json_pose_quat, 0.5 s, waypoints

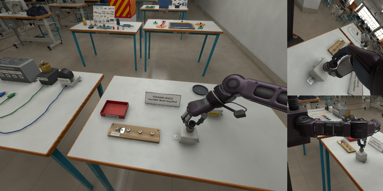R 460 -162 118, 0 -1 -100, -9 100 -1, 30, tips 12 18 104, 20 61 106, 5 60 106, -8 34 54, -18 32 48. Base. Camera 136 5 545, 74 7 -67, 9 -100 0
{"arm": {"position": [0.460, -0.162, 0.118], "rotation": [0.002, 0.046, -0.999, 0.005], "gripper": 0.030, "thumb": [0.012, 0.018, 0.104], "index": [0.020, 0.061, 0.106], "middle": [0.005, 0.060, 0.106], "ring": [-0.008, 0.034, 0.054], "little": [-0.018, 0.032, 0.048]}, "base": [0.000, 0.000, 0.000]}

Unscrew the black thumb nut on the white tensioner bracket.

{"arm": {"position": [0.457, -0.162, 0.119], "rotation": [0.002, -0.392, -0.920, 0.002], "ring": [-0.008, 0.034, 0.056], "little": [-0.018, 0.033, 0.050]}}
